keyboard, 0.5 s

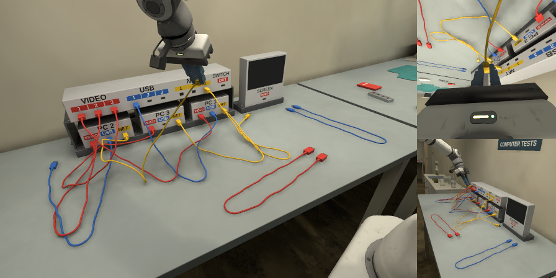R -36 178 585, 22 84 49, -92 0 40, 13. Camera 412, -2 53 85, 100 5 0

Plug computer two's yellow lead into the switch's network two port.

> d10 f22 w24 q20 x13
